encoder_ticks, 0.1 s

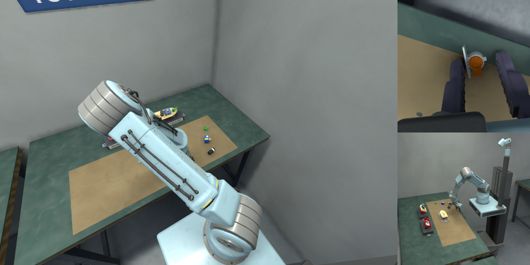R joints -35 49 -41 135 38 34 97, 367 -14 22, -26 -16 -95, -50 87 -1, 32. Torso joints 528. Base. Camera 8 145 714, 58 -34 -74, -50 -86 0
1646,2606,1583,3582,2481,2434,3156,32,528,0,0,2048

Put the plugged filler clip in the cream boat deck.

1646,2608,1582,3578,2474,2444,3156,32,528,0,0,2048
